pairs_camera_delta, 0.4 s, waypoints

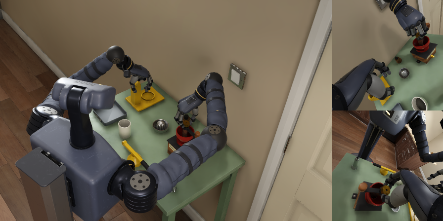R 86 52 1775, -5 72 69, -94 19 -27, 21, tips 17 29 124, 24 65 125, 6 64 125, -10 43 56, -22 42 51. L -111 -93 1836, -6 73 68, -94 20 -29, 35, tips 15 -22 124, 24 -72 125, 6 -72 125, -10 -40 66, -21 -39 59. Base. Camera 1449, 5 -73 -68

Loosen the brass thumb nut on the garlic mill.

R: position x=-1 y=+0 z=-1 rotation rx=-1.1 ry=+3.3 rz=+2.9 grip=+6 thumb thumb_x=+0 thumb_y=-4 thumb_z=+0 index index_x=+0 index_y=+4 index_z=+0 middle middle_x=+0 middle_y=+4 middle_z=+0 ring ring_x=+0 ring_y=+0 ring_z=+0 little little_x=+0 little_y=+0 little_z=+0 | L: position x=+0 y=+0 z=+0 rotation rx=-0.1 ry=+0.0 rz=+0.0 grip=-1 thumb thumb_x=+0 thumb_y=-1 thumb_z=+0 index index_x=+0 index_y=+0 index_z=+0 middle middle_x=+0 middle_y=+0 middle_z=+0 ring ring_x=+0 ring_y=+0 ring_z=-1 little little_x=+0 little_y=+0 little_z=+0 | base forward=+0 left=+0 turn_left=+0.0
